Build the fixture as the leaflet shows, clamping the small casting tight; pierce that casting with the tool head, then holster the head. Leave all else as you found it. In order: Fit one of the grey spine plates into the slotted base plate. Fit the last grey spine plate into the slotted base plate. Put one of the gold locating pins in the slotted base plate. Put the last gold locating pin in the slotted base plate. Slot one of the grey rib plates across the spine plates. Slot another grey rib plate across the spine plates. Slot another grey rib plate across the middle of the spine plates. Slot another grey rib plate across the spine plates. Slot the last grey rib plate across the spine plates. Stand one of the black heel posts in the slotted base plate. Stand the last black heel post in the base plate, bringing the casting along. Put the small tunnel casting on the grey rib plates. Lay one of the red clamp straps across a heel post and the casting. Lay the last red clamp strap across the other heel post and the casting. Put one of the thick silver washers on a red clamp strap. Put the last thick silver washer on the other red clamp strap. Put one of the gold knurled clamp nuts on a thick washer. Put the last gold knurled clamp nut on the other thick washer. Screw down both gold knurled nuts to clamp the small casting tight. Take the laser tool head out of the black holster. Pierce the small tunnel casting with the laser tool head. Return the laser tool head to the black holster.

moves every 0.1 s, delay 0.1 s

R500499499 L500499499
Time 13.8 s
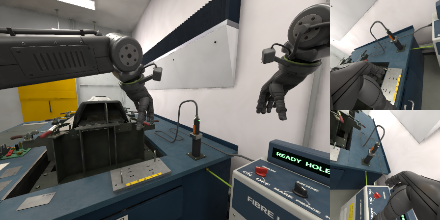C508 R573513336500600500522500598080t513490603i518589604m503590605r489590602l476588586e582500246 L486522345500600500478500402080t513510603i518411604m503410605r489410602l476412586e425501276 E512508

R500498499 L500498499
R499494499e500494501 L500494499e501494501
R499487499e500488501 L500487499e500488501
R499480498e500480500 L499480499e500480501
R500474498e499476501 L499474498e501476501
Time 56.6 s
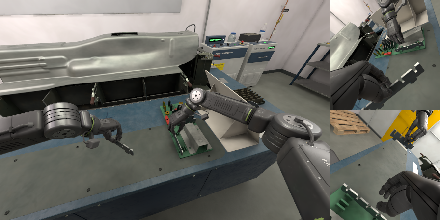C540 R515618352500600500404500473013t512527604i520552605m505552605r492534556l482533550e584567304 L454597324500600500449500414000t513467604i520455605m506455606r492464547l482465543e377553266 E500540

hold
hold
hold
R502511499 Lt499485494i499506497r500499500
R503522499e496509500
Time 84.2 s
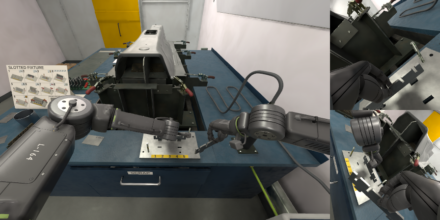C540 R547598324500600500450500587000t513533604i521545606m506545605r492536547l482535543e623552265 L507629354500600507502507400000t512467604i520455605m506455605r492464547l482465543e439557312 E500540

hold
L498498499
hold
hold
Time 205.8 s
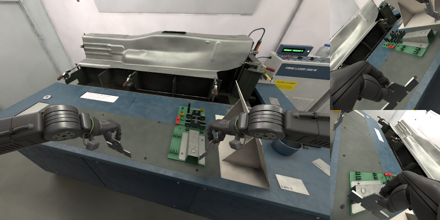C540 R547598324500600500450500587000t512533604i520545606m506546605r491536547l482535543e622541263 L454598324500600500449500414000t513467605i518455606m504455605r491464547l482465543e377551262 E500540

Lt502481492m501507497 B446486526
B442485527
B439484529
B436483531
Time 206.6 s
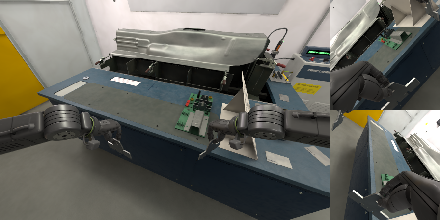C540 R547598324500600500450500587000t512533604i520545606m504546605r491536547l482535543e622541263 L454598324500600500449500414000t513467605i518455606m506455605r491464547l482465543e377551260 E500540

B429481534
B430482534
B431482533
B433482532
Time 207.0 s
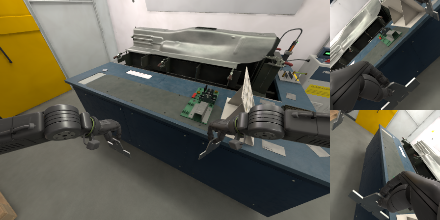C540 R547598324500600500450500587000t512533604i520545606m504546605r491536547l482535543e622541263 L454598325500600500449500414000t513467605i518455606m506455605r491464547l482465543e377551261 E500540

B435483531
B439484530
B443485528
B447486526
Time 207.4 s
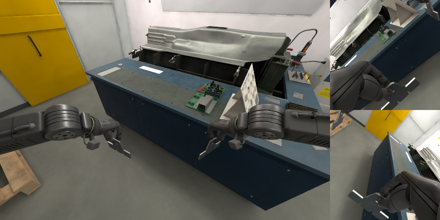C540 R547598325500600500450500587000t512533604i520545606m504546605r491536547l482535543e622541264 L454598325500600500449500414000t513467605i518455606m506455605r491464547l482465543e377551263 E500540

B451488523
B456489521
B461490518
B468492516
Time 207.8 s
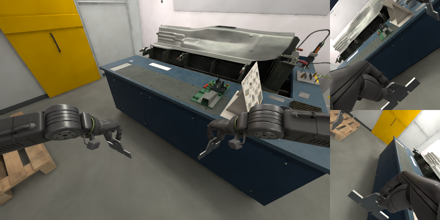C540 R547598325500600500450500587000t512533604i520545606m504546605r491536547l482535543e622541265 L454598325500600500449500414000t513467605i518455606m506455605r491464547l482465543e377551264 E500540

B474494513
Lt501481492i499511495 B480495509
B487497506
B494499503
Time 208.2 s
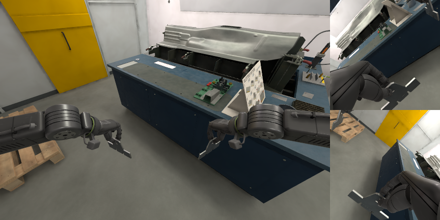C540 R547598325500600500450500587000t512533604i520545606m504546605r491536547l482535543e622541266 L454598325500600500449500414000t512467605i519455606m506455605r491464547l482465543e377551266 E500540

Lm499509495 B497499501
B496497502
B491493504
B486490506
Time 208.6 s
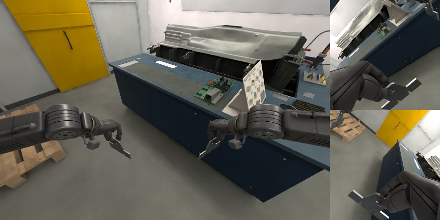C540 R547598324500600500450501587000t512533604i520545606m504546605r491536547l482535543e623541264 L454599324500600500449500414000t512467605i519455606m507455605r491464547l482465543e378551264 E500540

B482487508
B478484510
B474480512
B470478514
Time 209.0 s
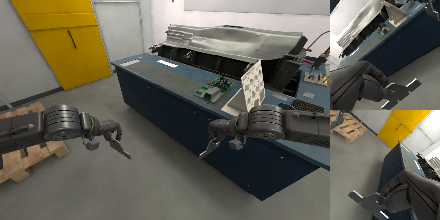C540 R547598324500600500450500587000t512533604i520545606m504546605r491536547l482535543e623541264 L454598324500600500449500414000t512467605i519455606m507455605r491464547l482465543e378551264 E500540

B466475515
B463472517
B460470519
B456468520
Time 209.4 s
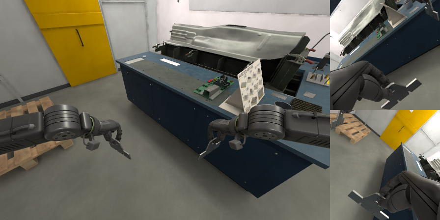C540 R547598324500600500450500587000t512533604i520545606m504546605r491536547l482535543e624541264 L454598324500600500449500414000t512467605i519455606m507455605r491464547l482465543e378551263 E500540

Lt502481492i498510496m497510495 B453465521
B451463522
B448461524
Lt503481492m501508496 B446459525
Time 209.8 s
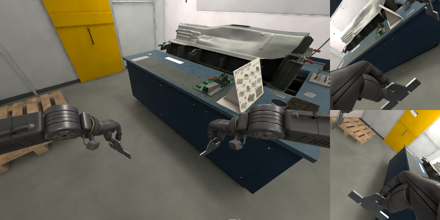C540 R547598324500600500450500587000t512533604i520545606m504546605r491536547l482535543e624541263 L454598324500600500449500414000t512467605i519455606m503455605r491464547l482465543e379551262 E500540

B445458525
B443457526
B442456527
B441456527
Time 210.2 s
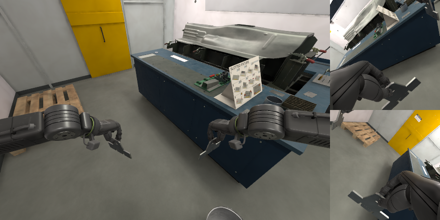C540 R547598324500600500450500587000t512533604i520545606m504546605r491536547l482535543e622541265 L454598324500600500449500414000t513467605i520455606m506455605r491464547l482465543e377551266 E500540

Lt502481492m499509495 B440455527
B440455527
B440455528
B441455527
